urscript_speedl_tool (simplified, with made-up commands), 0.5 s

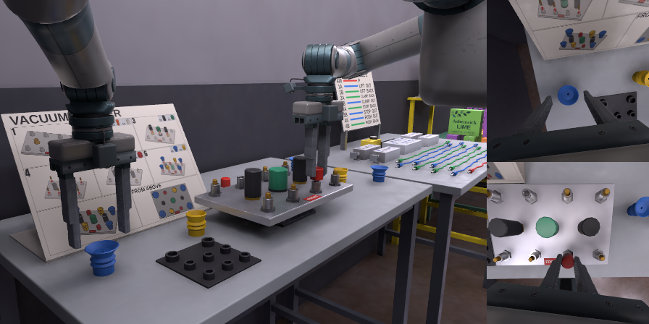R 177 223 941, 1 100 1, 78 -1 62, 30. L -246 266 651, 0 100 0, 68 0 74, 80. Base. Camera 340, 0 21 98, 100 0 0

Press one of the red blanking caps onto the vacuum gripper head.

right: speedl(in_tool([0.001, 0.002, 0.013, 0.00, 0.00, 0.00]), a=5)
right: rq_move(217)
left: speedl(in_tool([-0.001, 0.001, 0.001, 0.00, 0.00, 0.00]), a=5)
left: rq_move(96)
set_base([0.000, 0.000, 0.000])
